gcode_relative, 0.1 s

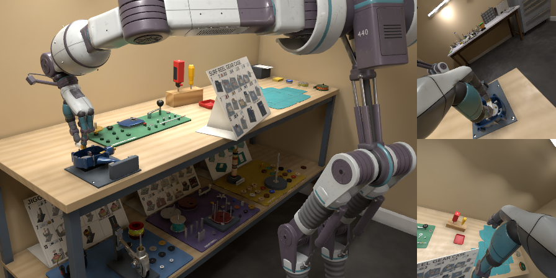R 597 68 567, 0 0 -100, 100 0 0, 119, tips 21 -14 152, 30 130 154, 6 130 155. L 298 834 111, 0 0 -100, 89 46 0, 8, tips 21 -37 153, 24 -76 155, 9 -56 78. Base. Camera -923 989 584, 83 -42 -37, -44 -90 3

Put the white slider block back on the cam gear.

T2 G91 G1 X-1.4 Y0.1 Z-2.0 A0.0 B0.0 C0.0 S0.0
